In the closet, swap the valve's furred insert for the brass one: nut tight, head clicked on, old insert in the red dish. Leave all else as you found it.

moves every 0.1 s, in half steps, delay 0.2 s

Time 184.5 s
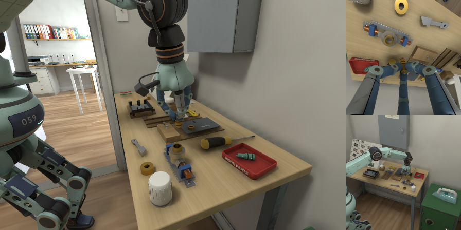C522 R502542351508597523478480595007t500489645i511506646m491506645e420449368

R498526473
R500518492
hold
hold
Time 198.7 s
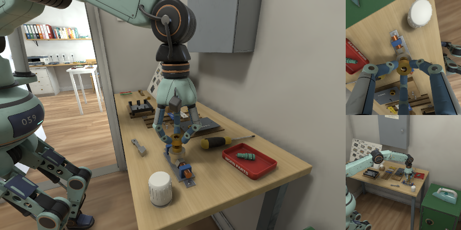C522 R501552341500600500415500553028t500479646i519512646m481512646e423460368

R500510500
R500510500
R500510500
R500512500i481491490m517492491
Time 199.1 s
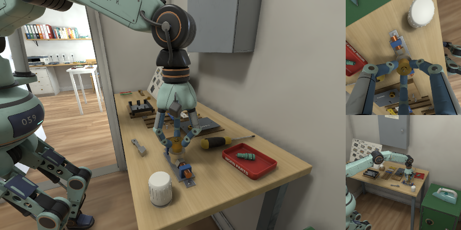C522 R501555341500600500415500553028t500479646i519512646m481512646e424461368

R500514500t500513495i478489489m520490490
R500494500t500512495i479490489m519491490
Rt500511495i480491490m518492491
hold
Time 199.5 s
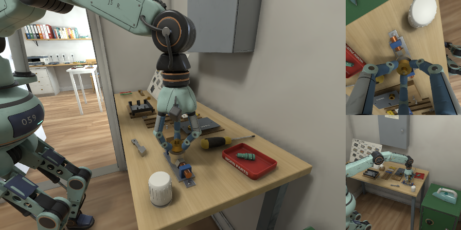C522 R501557341500600500415500553028t500480646i520512646m481512646e424462368

hold
hold
hold
R500486500t500510496i481491491m517493492
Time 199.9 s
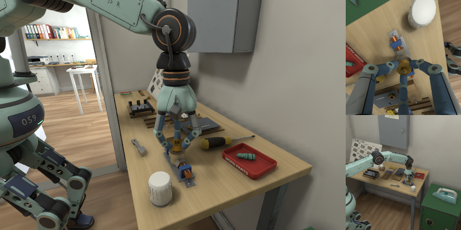C522 R501555341500600500415500553028t500479646i519512646m481512646e424461368

R499472501
R499464501
R500468500
R500482500
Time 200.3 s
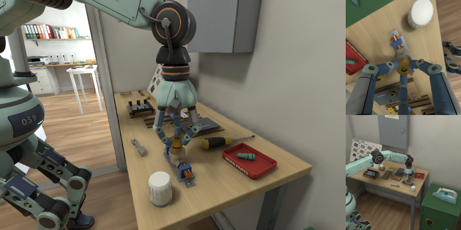C522 R501552341500600500415500553028t500479646i519512646m481512646e423459368

R500494500
hold
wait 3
R500504500
R500508500
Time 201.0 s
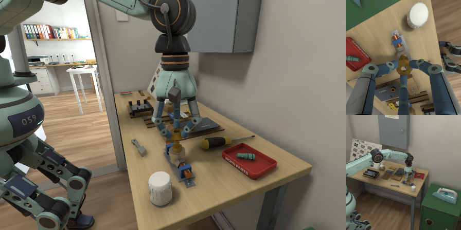C522 R501548341500600500415500553028t500479646i519512646m481512646e423457368

R500510500
R500510500
R500510500
R500510500
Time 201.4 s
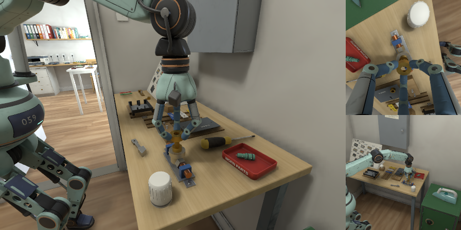C522 R501550341500600500415500553028t500479646i519512646m481512646e423458368

R500510500
R500510500
R500510500
R500510500
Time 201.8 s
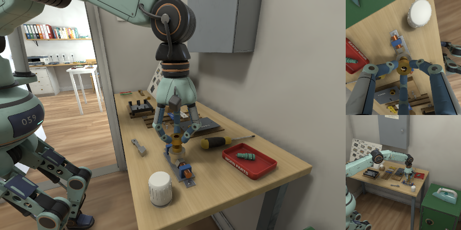C522 R501552341500600500415500553028t500479646i519512646m481512646e423459368

R500512500
R500510500
R501510501
R501510501
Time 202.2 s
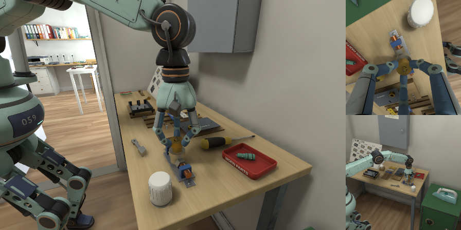C522 R501554341500600500415500553028t500479646i519512646m481512646e424460368

R500512500t501511495i480491490m519493491
R500500500t501513494i478489488m521491489
Rt501515493i476488486m523490487
Rt501515493
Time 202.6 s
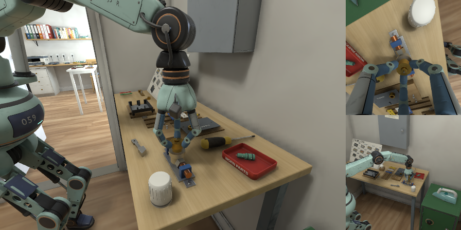C522 R501555341500600500415500553028t500480646i519512646m481512646e424461368

Rt501515493
Rt501515493
hold
Rt501514493i477489487m522491488
R500492500t501510496i481491491m517493492
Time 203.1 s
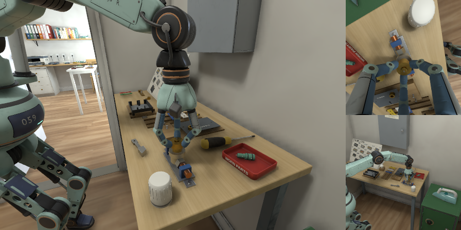C522 R501555341500600500415500553027t500480646i519512646m481512645e424461368

R500478500
R500468500t501510496
R500466500t501510496
R500476500
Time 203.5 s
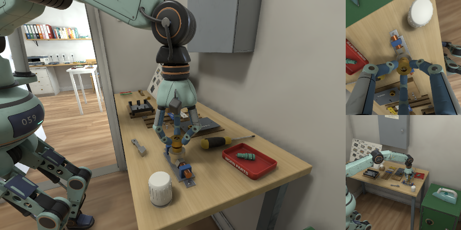C522 R501552341500600500415500553028t500479646i519512646m481512645e424460368

hold
hold
hold
hold
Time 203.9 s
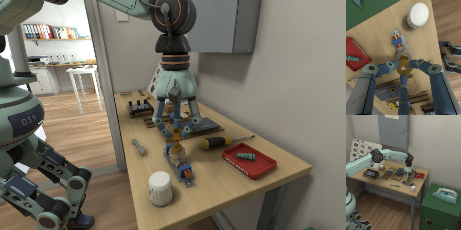C522 R501548341500600500415500553028t500479646i519512646m481512645e423457368

R500500500499500501500
R500504500494500503500
R500508500490500504500
R500510503493500501500
R499510501497500500500
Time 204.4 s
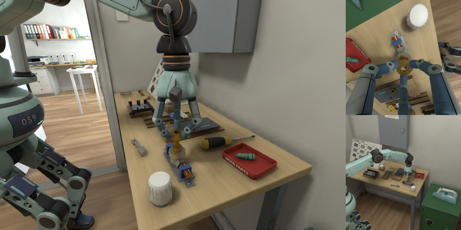C522 R501549341499600497415500553028t500479646i519512646m481512645e423458369

R499510499
R501510499
R500510500
R500510500
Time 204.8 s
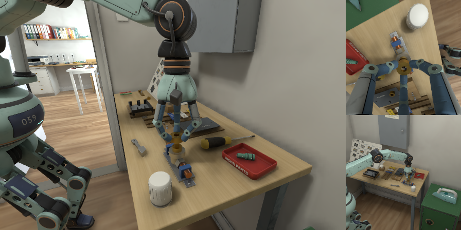C522 R501551341498600495415501553028t500479646i519512646m481512645e424458370

R500510500
R500510500
R500508500
R500508500
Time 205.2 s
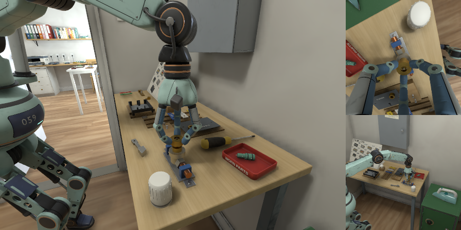C522 R501553341498600495415501553028t500479646i519512646m481512645e424460369

R500510500
R500510500
R500510500
R500510500
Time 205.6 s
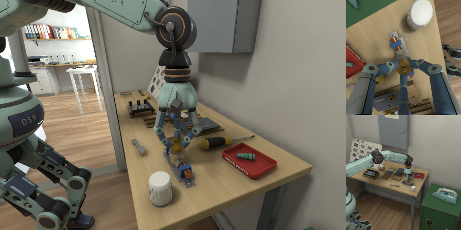C522 R501555341498600495415501553028t500479646i519512646m481512645e424461369

hold
Rt501511495i479491489m518493491
Rt501513494i477489487m520492490
Rt501511495i479491489m518493491
R500502500501502499500t501514494i476489487m521491489
R499502499506514497500t501516492i474488484m523489487
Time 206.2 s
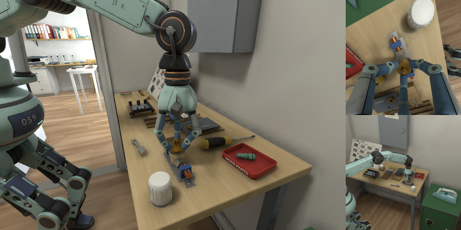C522 R501556341498600495415501553028t500479646i519512646m481512645e425462369

R499502499510530496500t501516492
R499502499508552497500t501516492i474488485
R499502499504570499500t501515493i475488486
R497502500500588500500
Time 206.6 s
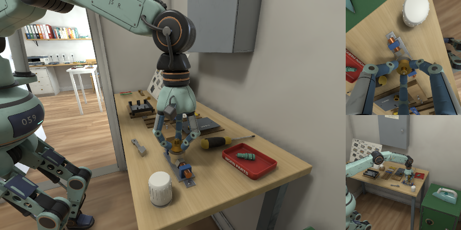C522 R501556341500600499425500566027t500480646i519512645m481511645e424462368

R499502501499600499500
R499502501499604499500
R497502500501606499500
R497502500501606499500
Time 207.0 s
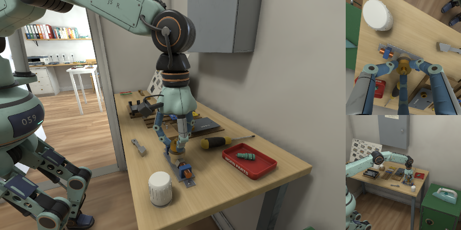C522 R501556341500600500483500599027t500479646i519511645m481511645e424462368

R499502501500608500500
R499502501500608500500
R499502501500606500500
R499502501499608499500
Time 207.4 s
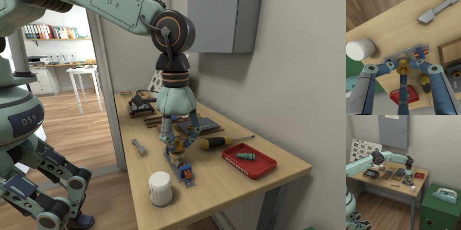C522 R501556341500600500559500581027t500479646i518512645m481511646e424462367

R499502501499606499500
R499502501499606499500
R499502501500606500500
R499502501500608500500
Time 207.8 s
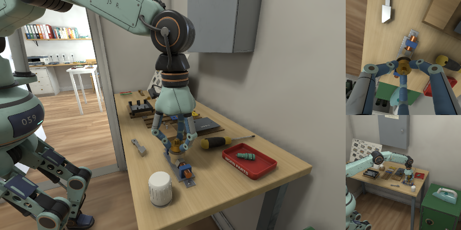C522 R500556341500600500599500513027t500480646i519512645m481511646e424461367

R500502503499606499500t501515493i476488487m525490487
R500502503499608499500
R500502503499608499500
R501502501500608500500
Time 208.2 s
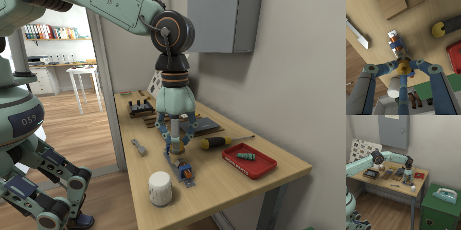C522 R500557341500600500578500438027t500480646i519512646m481512646e424461368

R501502501500606500500
R500502500500608500500
R500502500500608500500
R501504501500606500500
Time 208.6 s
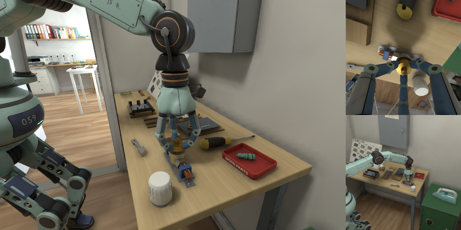C522 R501557342500600500509500400027t500480646i519512646m481512646e424461368

R501504501500606500500
R500502500500606500500
R500502500500608500500
R500504500500608500500
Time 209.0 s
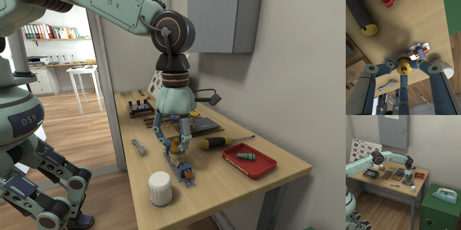C522 R501557342500600500434500425027t500480646i519512646m482512646e424462368

R500504500500602500500
R500502500500586500500
R500502500500566500500
R500502500500538500500
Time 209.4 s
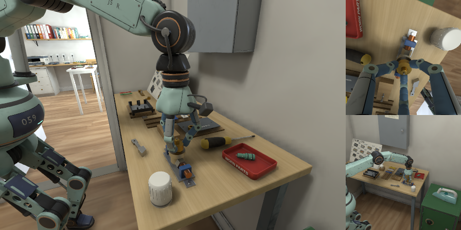C522 R501557341500600500400500492027t500480646i519511646m482512646e424462368

hold
hold
Rt501514493i476489487m522489487
R497504500t500507497i488495495m511495495
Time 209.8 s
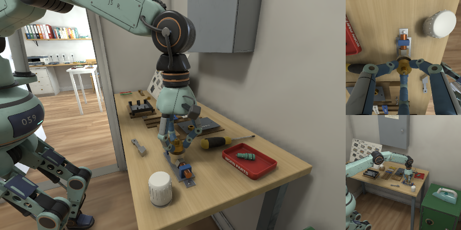C522 R501557341500600500401500516027t500480646i519511646m482512646e424462368

R497506500t500499500i500500501m500500501
Rt500498500i502501500m498502500
R499506499501496501500t500497500i503503500m497503500
R499506499501494501500t500494500i504503500m495503500
